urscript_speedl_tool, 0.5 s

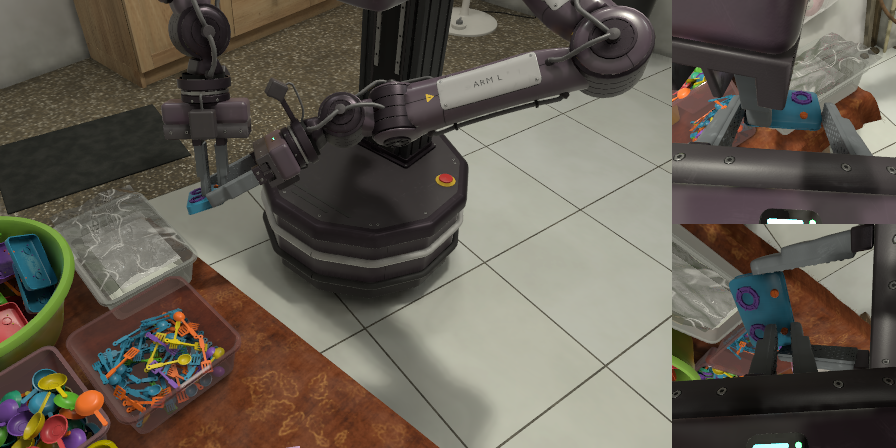R -165 489 604, 3 93 -37, 100 -1 5, 13. L -165 504 620, -88 36 -32, -18 37 91, 77. Camera 647, 1 68 73, 100 -2 0

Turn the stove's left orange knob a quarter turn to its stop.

speedl(in_tool([-0.001, 0.000, 0.001, 0.00, 0.00, 0.00]), a=5) # right
rq_move(240) # right
speedl(in_tool([0.000, 0.000, 0.000, 0.00, 0.00, 0.00]), a=5) # left
rq_move(99) # left
